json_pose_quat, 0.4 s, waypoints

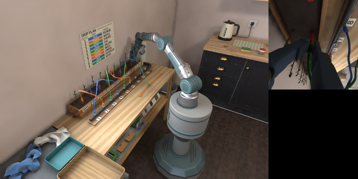R 605 -397 157, 22 40 -89, -85 52 3, 12. Base. Camera 170 1177 1001, 21 -78 -60, -97 -25 -1
{"arm": {"position": [0.605, -0.397, 0.157], "rotation": [0.197, -0.472, 0.850, 0.127], "gripper": 0.012}, "base": [0.000, 0.000, 0.000]}

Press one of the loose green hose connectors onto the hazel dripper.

{"arm": {"position": [0.605, -0.397, 0.146], "rotation": [0.196, -0.473, 0.850, 0.125], "gripper": 0.000}}
